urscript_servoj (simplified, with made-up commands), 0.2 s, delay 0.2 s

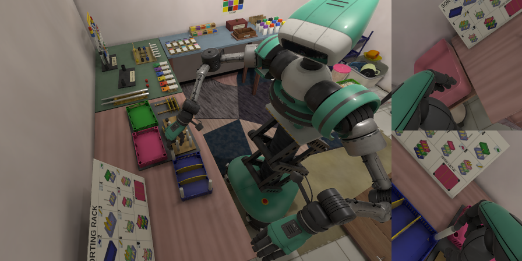R joints 85 39 -89 96 49 -61 56, 588 -95 133, 1 -1 -100, 98 17 1, 20, tips 16 22 124, 15 71 125, 6 43 71, -10 41 62, -22 40 56. L joints -5 57 34 123 62 -85 12, 426 418 236, 0 -1 -100, -100 1 0, 96, tips 15 12 123, 21 -106 124, 4 -106 125, -13 -107 122, -28 -104 102. Torso joints 247. Base. Camera 668 486 907, -20 -62 -76, -94 35 -4
right: servoj([1.4806, 0.6876, -1.5529, 1.6708, 0.8611, -1.0604, 0.9800])
right: rq_move(201)
right: set_thumb([0.016, 0.022, 0.124])
right: set_index([0.015, 0.071, 0.125])
right: set_middle([0.006, 0.043, 0.071])
right: set_ring([-0.010, 0.041, 0.062])
right: set_little([-0.022, 0.040, 0.056])
left: servoj([-0.0946, 0.9985, 0.5887, 2.1409, 1.0857, -1.4868, 0.2009])
left: rq_move(0)
left: set_thumb([0.015, 0.012, 0.123])
left: set_index([0.021, -0.106, 0.124])
left: set_middle([0.004, -0.106, 0.125])
left: set_ring([-0.013, -0.107, 0.122])
left: set_little([-0.028, -0.104, 0.102])
set_torso([0.247])
set_base([0.000, 0.000, 0.0000])

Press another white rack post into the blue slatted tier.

right: servoj([1.4699, 0.6919, -1.5884, 1.6716, 0.8390, -1.0295, 1.0056])
right: rq_move(199)
right: set_thumb([0.016, 0.021, 0.124])
right: set_middle([0.006, 0.043, 0.073])
right: set_ring([-0.010, 0.041, 0.064])
right: set_little([-0.022, 0.040, 0.058])
left: servoj([-0.0900, 1.0041, 0.5801, 2.1371, 1.0851, -1.4839, 0.2044])
set_base([0.000, 0.000, 0.0001])
